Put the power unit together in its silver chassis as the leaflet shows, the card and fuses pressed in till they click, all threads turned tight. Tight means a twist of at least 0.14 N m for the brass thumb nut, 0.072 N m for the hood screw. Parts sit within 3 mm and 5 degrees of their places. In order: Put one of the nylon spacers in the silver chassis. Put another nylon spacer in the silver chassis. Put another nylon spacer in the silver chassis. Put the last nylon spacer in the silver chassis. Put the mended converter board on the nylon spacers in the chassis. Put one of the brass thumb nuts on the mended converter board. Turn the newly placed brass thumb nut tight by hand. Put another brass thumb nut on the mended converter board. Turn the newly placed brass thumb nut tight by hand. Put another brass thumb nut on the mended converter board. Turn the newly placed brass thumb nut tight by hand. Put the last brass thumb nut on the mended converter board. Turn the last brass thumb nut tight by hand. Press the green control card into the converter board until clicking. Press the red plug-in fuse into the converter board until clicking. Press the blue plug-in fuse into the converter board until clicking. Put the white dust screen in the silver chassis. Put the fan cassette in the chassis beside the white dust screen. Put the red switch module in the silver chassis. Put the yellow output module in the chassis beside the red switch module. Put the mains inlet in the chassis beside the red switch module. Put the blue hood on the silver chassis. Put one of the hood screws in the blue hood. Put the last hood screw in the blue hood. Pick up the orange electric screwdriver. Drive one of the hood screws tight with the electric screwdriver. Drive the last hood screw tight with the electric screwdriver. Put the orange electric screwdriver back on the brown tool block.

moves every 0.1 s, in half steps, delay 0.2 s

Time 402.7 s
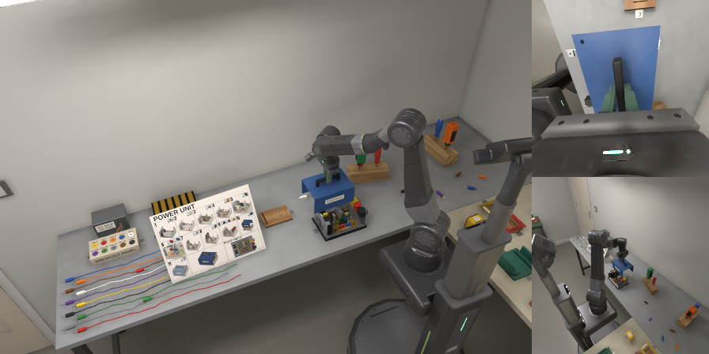C541 R540808589500600500466500594013e596701532

R536500453
R536498451
R533500456
R527498464
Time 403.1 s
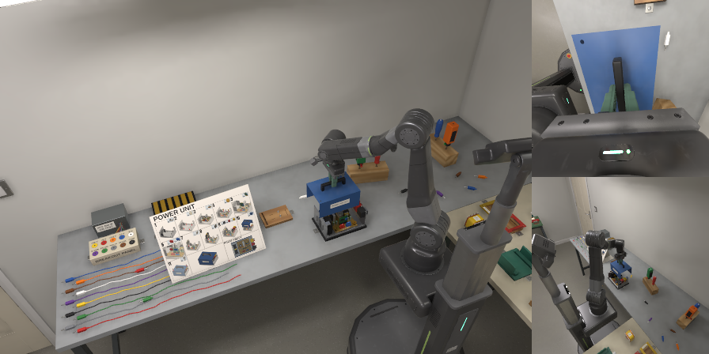C541 R546809581500600500466500594013e601699527

R520498473
R513498483
hold
hold
